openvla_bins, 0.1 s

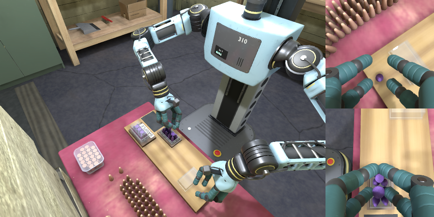R 40 66 746, 31 87 37, -77 46 -43, 0, tips 19 -8 130, 19 5 130, -19 13 131, -19 -16 131. L 127 255 591, -50 61 61, -8 -73 68, 18, tips 19 17 131, 19 -17 131, -19 -17 131, -19 17 131. Base. Camera 710, 0 -68 -73

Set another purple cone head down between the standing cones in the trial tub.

128 129 129 128 128 128 0 128 128 128 128 128 128 128 128 128 128 128 128 128 129 129 128 128 128 41 128 128 128 128 128 128 128 128 128 128 128 128 128 128 128
